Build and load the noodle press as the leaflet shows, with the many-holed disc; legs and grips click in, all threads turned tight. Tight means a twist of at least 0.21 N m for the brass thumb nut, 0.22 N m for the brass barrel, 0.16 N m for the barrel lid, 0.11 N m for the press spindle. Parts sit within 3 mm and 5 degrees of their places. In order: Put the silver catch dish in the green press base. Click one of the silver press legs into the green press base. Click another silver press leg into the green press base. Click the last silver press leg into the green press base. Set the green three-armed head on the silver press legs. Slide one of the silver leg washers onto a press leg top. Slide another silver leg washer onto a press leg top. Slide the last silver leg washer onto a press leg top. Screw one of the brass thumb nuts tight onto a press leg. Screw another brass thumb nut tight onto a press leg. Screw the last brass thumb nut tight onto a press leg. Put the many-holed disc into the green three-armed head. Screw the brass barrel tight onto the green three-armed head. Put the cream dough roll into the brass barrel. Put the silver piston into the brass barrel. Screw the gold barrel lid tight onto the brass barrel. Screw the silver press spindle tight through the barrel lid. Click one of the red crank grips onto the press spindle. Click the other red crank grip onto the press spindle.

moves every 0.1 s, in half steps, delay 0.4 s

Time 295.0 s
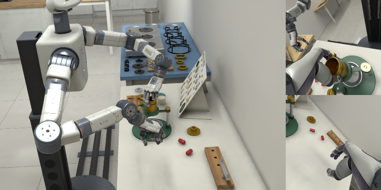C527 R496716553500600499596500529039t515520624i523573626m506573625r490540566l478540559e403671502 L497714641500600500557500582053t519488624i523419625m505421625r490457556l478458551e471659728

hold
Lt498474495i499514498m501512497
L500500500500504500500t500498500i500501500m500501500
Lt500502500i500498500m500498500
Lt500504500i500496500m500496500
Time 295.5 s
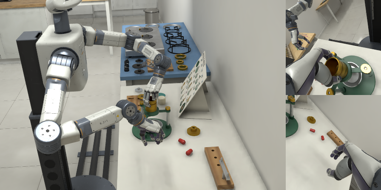C527 R496716554500600500596500529039t515520624i523573626m506573625r490540566l478540559e403671502 L496714641500600500552500586053t516488624i524419625m505420625r490457556l478458551e470659729

L500498500t499509499i500491500m500491500r500501502l500501501
Lt499513499i500486500m501486500r500502504l500502504
L500496500t499507500i500492500m501492500r500503505l500501503
L500492500t499501500i500499500m501498500r500502506l501501505
L500484500r500501504l500500503
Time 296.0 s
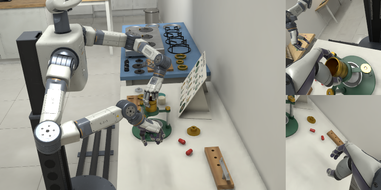C527 R496716553500600500596500529039t515520624i523573626m506573625r490540566l478540559e403671502 L496714641500600500553500585059t517491624i524417625m505418625r490457556l478458551e471659728

L500472500l500500503
L500464500t500499500r500500502l500500502
L500462500r500500502
L502454502t500494501i500505500m500505500r500500503l501501502
L501436506e503466510
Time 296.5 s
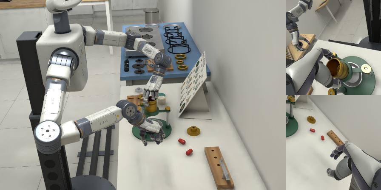C527 R496716554500600500596500529039t515520624i523573626m506573625r490540566l478540559e403671502 L496712641500600500553500585076t515499624i524408625m506408625r490460563l479460556e471658729

L505432529500498500500t500495500e495462526
L515448568t500492500i500503500m500503499r500500499e481472544
L524478599500498502500t500499500i500501500m500501500r499500500e465484561
L528510616500496502500r499500500
L528536620r500500501
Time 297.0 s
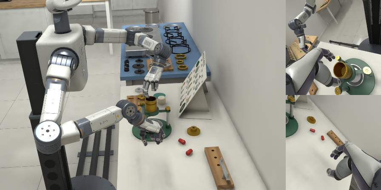C527 R496716553500600500596500529039t515520624i523573626m506573625r490540566l478540559e403671502 L497697642500600500553500585066t515494625i524412625m506413626r490460566l479461559e472652730

L528550618500498500500
L527554611500496500500
L527560611502496500500e466510533
L525562609502498500500e473510523
L527566609502496500500e476514518
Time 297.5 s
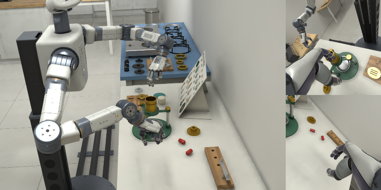C527 R496716554500600500596500529039t515520624i523573626m506573625r490540566l478540559e403671502 L503698670500600499551501586063t515492625i524414625m506414625r490460566l479461559e463650745

L525572603e485516508
L524578597
L518582578502498498500
L512586554
L507584529
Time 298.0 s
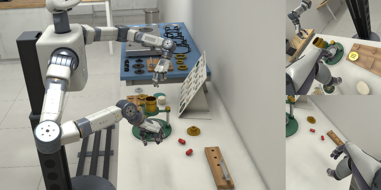C527 R496716554500600500596500529039t515520624i523573626m506573625r490540566l478540559e403671502 L510715700500600499548501588063t515492625i524414625m506414626r490460566l479461559e454654753

L503572510500498500500
L502552502
L500524500
hold
hold
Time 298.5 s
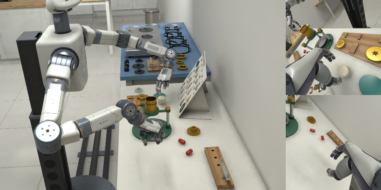C527 R496716554500600499596500529039t515520624i523573626m506573625r490540566l478540559e403671502 L514737716500600499547501588063t515492625i524414625m506414626r490460566l479461559e454662750

hold
L498510500502500500500
L496520500
L496524500
L498524500
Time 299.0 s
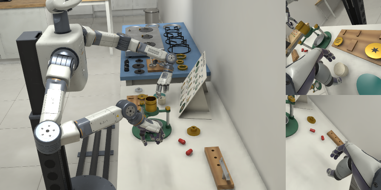C527 R496716554500600500596500529039t515520624i523573626m506573625r490540566l478540559e403671502 L514742716500600500546500589063t515492625i524414625m506414626r490460566l479461559e454666747

L500520500e505502492
L502514500
hold
hold
hold
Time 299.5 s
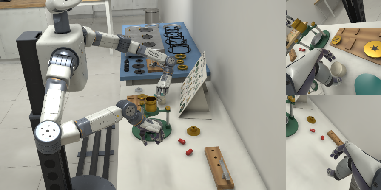C527 R496716554500600499596500529039t515520624i523573626m506573625r490540566l478540559e403671502 L513747716500600500546500589063t515492625i524414625m506414626r490460566l479461559e455668746

Lt500497500i500505500m500505500
hold
Lt500497500i500505500m500505500
Lt500497500i500505500m500505500
Lt500497500i500505500m500505500
Lt500496500i500505500m500505500
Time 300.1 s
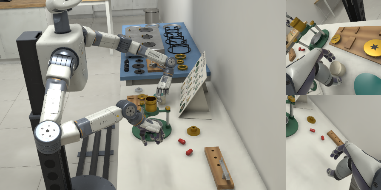C527 R496716554500600500596500529039t515520624i523573626m506573625r490540566l478540559e403671502 L513748716500600500546500589060t515491625i524416625m506416626r490460566l479461559e455668745

Lt500496500i500505500m500505500
Lt500496500i500505500m500506500
Lt499500500i500502500m500506500
Lt500497499m500501499r500500499
Lt500493499i500502500m500501499r500500497l500500498
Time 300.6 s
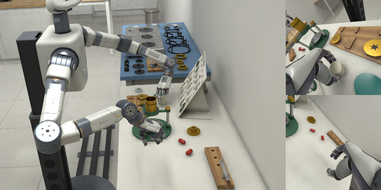C527 R496716554500600500596500529039t515520624i523573626m506573625r490540566l478540559e403671502 L513748716500600500546500589048t515486625i524424626m506424626r490460566l479461559e455668745

Li500502499
Lt500493499i500504499m500503499r500500497l501500497
Lm500504499r500500497
Lr500500497l501499498
Lt501494500l500499498
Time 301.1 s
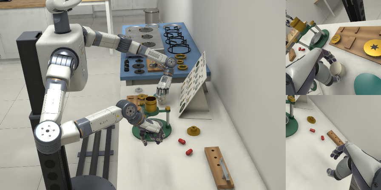C527 R496716554500600500596500529039t515520624i523573626m506573625r490540566l478540559e403671502 L513748716500600500546500589045t515485624i524426626m506426625r490460565l479461559e455668745

hold
L498486500r500499498l500499498
L498464496
L496440481
L488428457
L485420430
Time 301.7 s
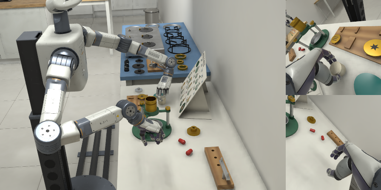C527 R496716554500600500596500529039t515520624i523573626m506573625r490540566l478540559e403671502 L513748716500600500546500589042t515484624i524427625m506427625r490460561l479460555e455668745

L481416410e501468514
L476414399e507466507
L475414395t500494499i499504500m500504500r499499500e514472497
L475416395e521476488
L477418395e528476481
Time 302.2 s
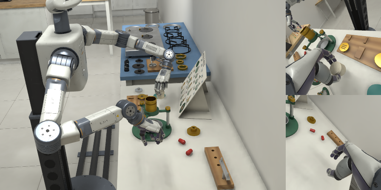C527 R496716554500600500596500529039t515520624i523573626m506573625r490540566l478540559e403671502 L511731705500600501546499589041t516483625i524427625m506428625r490459559l479459553e453662751

L477418393e533476473
L475420393e538476466
L475422391e543476456
L475430393e543476450
L476448399e542478446
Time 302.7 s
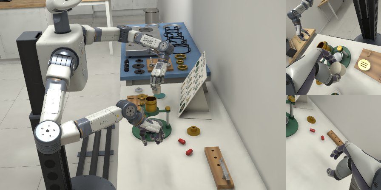C527 R496716554500600499596500529039t515520624i523573626m506573625r490540566l478540559e403671502 L505710679500600501546499589040t515483624i523428626m506429626r490459559l479459553e457654749

L480472407
L485502432
L493532467
L499538492
L500520502
